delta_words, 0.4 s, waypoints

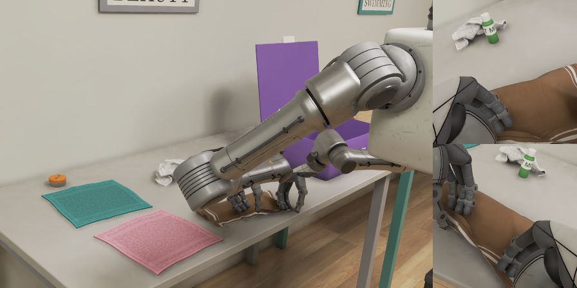R 273 643 1389, -5 95 -32, -69 20 70, 32, tips 15 26 134, 25 75 135, 7 75 135, -11 75 131. L 147 631 1350, 32 94 5, 69 -20 -69, 32, tips 15 -26 134, 25 -75 135, 7 -74 135, -11 -75 131. Base. Camera 667, 2 31 95, 100 -7 0

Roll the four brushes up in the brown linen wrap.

R right 2 down 1 away 2 close 1t500501500i500500500m500500500r500500500 L right 4 down 10 away 3 tipaway 0 open 1t500500500i500501500m500501500r500500500 B500500500
